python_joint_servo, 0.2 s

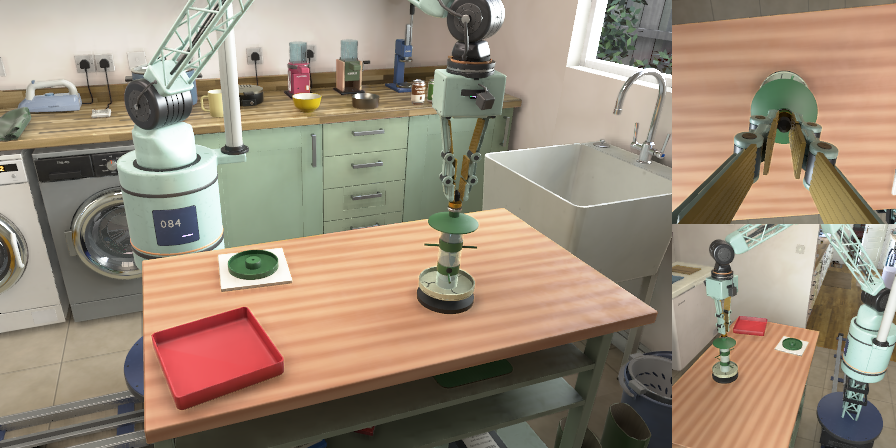R joints -39 42 76 0 62 52, 730 573 275, 0 0 -100, -22 -97 0, 16. Torso joints 164. Camera 1646 1 703, -85 28 -44, 31 95 0
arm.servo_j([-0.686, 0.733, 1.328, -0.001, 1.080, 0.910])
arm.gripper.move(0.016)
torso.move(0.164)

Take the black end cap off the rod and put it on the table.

arm.gripper.move(0.000)
